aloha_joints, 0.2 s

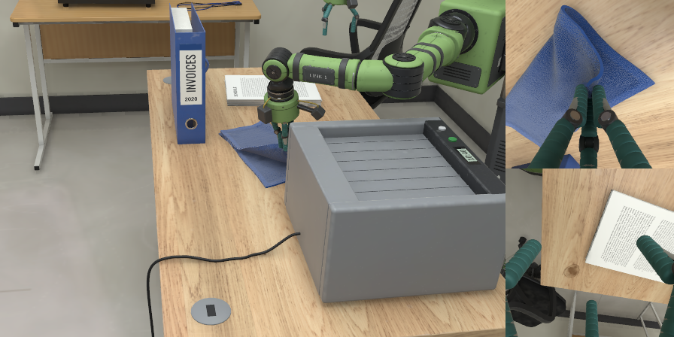R joints 119 1 -106 73 -58 85 -114, 474 54 225, 0 0 -100, 0 100 0, 102. L joints 98 100 -99 84 100 -92 26, 306 570 86, -1 -21 -98, -66 73 -15, 7. Torso joints 598. Camera -484 1851 839, 50 -72 -48, -81 -58 4
[1.714, 1.739, -1.736, 1.467, 1.749, -1.611, 0.456, 0.07, 2.069, 0.020, -1.855, 1.275, -1.015, 1.482, -1.985, 1.00, 0.598]

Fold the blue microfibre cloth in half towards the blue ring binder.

[1.707, 1.733, -1.743, 1.444, 1.746, -1.599, 0.443, 0.06, 2.069, 0.021, -1.855, 1.275, -1.015, 1.483, -1.985, 1.00, 0.598]
